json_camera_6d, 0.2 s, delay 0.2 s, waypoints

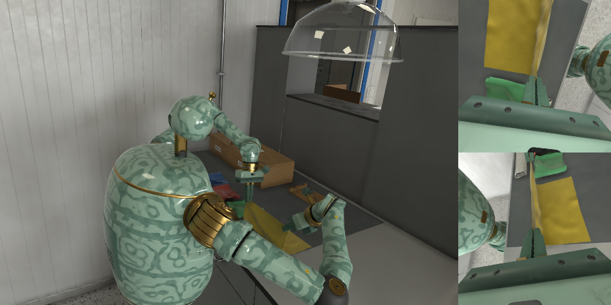R 201 264 1121, -52 46 72, 79 -7 61, 2. L 79 191 1309, -4 100 9, -85 2 -52, 2. Base. Camera 1644, 5 -94 -34
{"right": {"position": [0.201, 0.264, 1.121], "rotation": [-0.329, -0.887, 0.324, 0.789, -0.070, 0.610], "gripper": 0.002}, "left": {"position": [0.079, 0.191, 1.309], "rotation": [0.523, 0.093, -0.847, -0.852, 0.016, -0.524], "gripper": 0.002}, "base": [0.000, 0.000, 0.000]}

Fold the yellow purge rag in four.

{"right": {"position": [0.223, 0.264, 1.138], "rotation": [-0.323, -0.888, 0.327, 0.803, -0.074, 0.591], "gripper": 0.003}, "left": {"position": [0.097, 0.195, 1.324], "rotation": [0.517, 0.094, -0.851, -0.856, 0.028, -0.517], "gripper": 0.000}, "base": [0.000, 0.000, -0.001]}
